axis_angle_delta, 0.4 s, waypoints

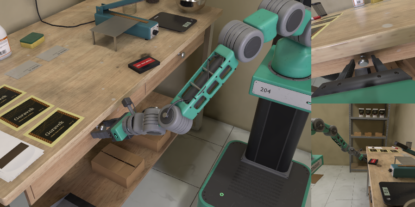R 522 -524 43, -1 -86 -51, -100 0 0, 60. Camera 1198 87 829, -70 -40 -60, -50 87 1

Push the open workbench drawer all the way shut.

position: -0.2 5.8 1.3; rotation: -0.58 -0.46 -0.67 0.8; gripper: 6.0
